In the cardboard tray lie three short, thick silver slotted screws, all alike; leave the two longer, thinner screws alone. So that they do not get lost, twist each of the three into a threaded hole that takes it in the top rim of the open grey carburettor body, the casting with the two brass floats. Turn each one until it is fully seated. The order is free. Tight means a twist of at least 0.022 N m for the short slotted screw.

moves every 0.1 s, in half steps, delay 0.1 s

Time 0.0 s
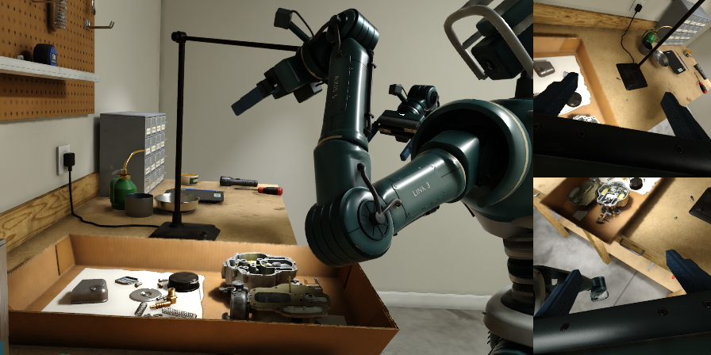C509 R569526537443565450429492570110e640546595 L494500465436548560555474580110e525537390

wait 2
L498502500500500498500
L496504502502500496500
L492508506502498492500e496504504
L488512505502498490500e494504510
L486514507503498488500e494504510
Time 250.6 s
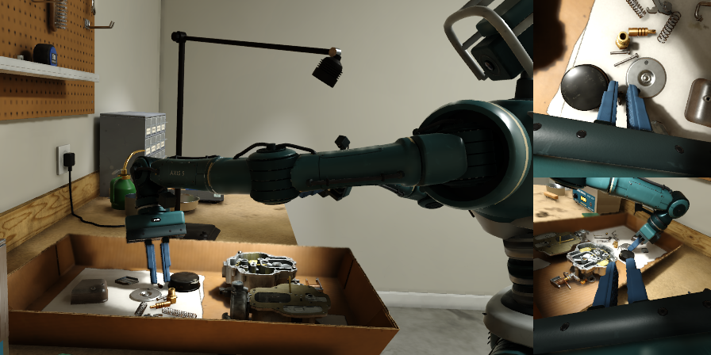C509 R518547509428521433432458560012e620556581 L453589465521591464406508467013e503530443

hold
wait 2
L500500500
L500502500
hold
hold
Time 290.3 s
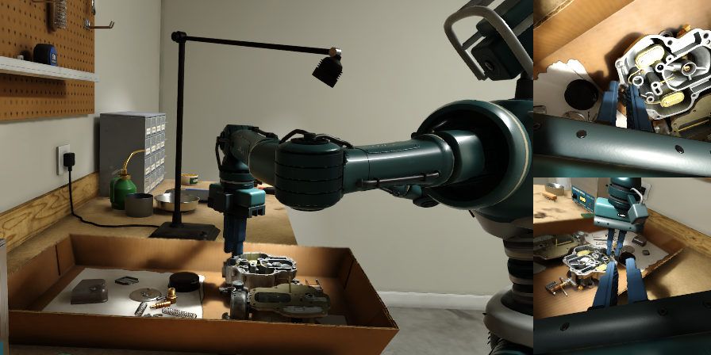C509 R513548505428521433432458560012e615555578 L486574472500600500588500452012e513523402

L500500500500406500497
L500500500500484500500
L500500500500566500500
L500500500500602500500e500492498
L500500500500608500500
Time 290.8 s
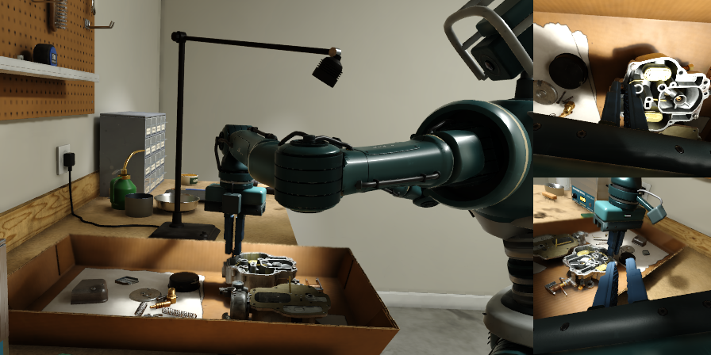C509 R513548505428521433432458560012e615555578 L486573472500600500594500465007e513523402

L500500500500608500500
L500500500500610500500
L500500500500610500500
L500500500500608498500
L500500500500608498500
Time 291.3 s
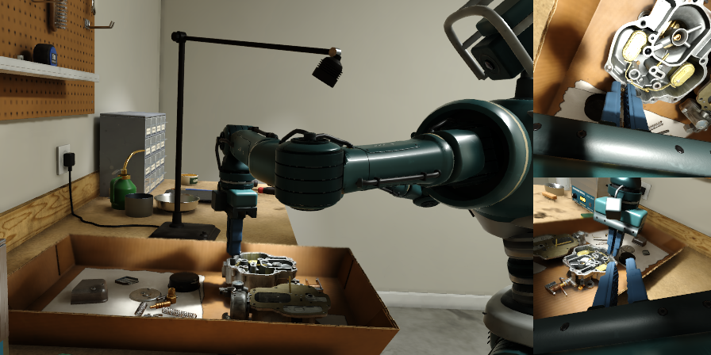C509 R513548505428521433432458560012e615555578 L486574472500600500517500401007e513523402

L500500500500608500500
L500500500500610500500
L500500500498610500500
L500500500498608500500e498496502
L500500500500608500500
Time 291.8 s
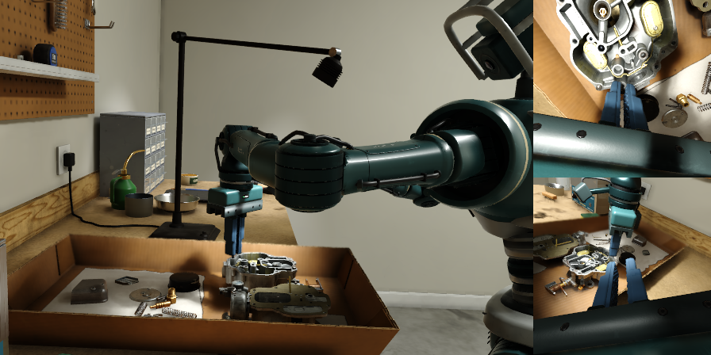C509 R513548505428521433432458560012e615555578 L486574472500600500423500436007e513523402

L500500500500610500500
L500500500500608500500
L500500500500608500500
L500500500500610500500
L500500500498610500500
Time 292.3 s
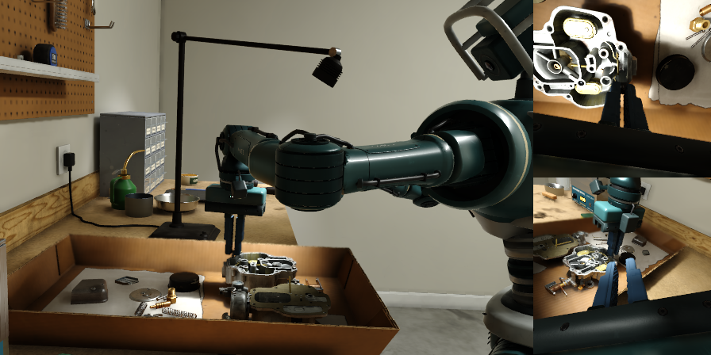C509 R513548505428521433432458560012e615555578 L486574472500600500406500533007e513523402

L500500500498608500500e498494502
L500500500500608500500
L500500500500608500500
L500500500500610500500
L500500500500610500500
